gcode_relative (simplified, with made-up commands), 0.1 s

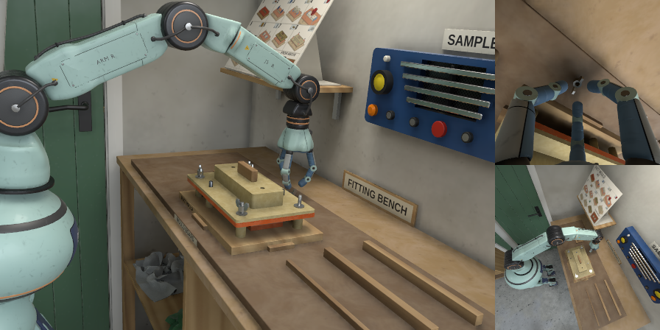R 636 -12 64, -1 0 -100, 14 -99 0, 35, tips 0 -25 146, 22 13 146, -22 13 147. Base. Camera -24 -1071 475, 43 86 -29, 90 -43 6

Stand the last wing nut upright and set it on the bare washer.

G91 G1 X0.1 Y0.0 Z-8.3 A0.0 B0.0 C0.0 S34.5
